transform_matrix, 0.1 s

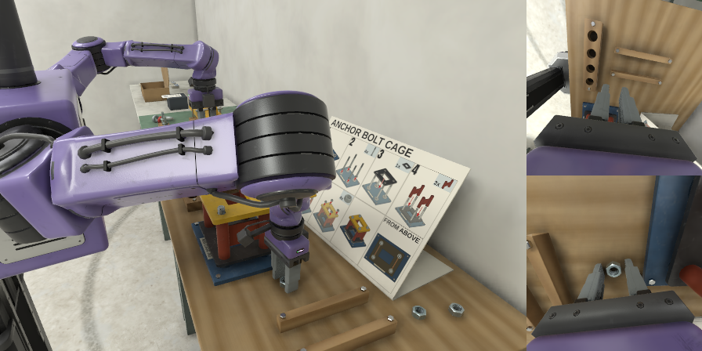R 447 -185 15, 0 0 -100, -6 100 0, 38. L 459 306 212, 0 0 -100, 100 -9 0, 20. Base. Camera 145 -677 538, 41 80 -43, 89 -46 -1
right matrix: -0.998 -0.058 -0.004 0.447 -0.058 0.998 0.003 -0.185 0.004 0.003 -1.000 0.015; gripper: 0.038
left matrix: 0.094 0.996 0.000 0.459 0.996 -0.094 -0.003 0.306 -0.003 0.000 -1.000 0.212; gripper: 0.020
base: 0.000 0.000 0.000

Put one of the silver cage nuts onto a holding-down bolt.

right gripper: 0.000
left matrix: 0.094 0.996 0.000 0.459 0.996 -0.094 -0.002 0.306 -0.002 0.000 -1.000 0.212
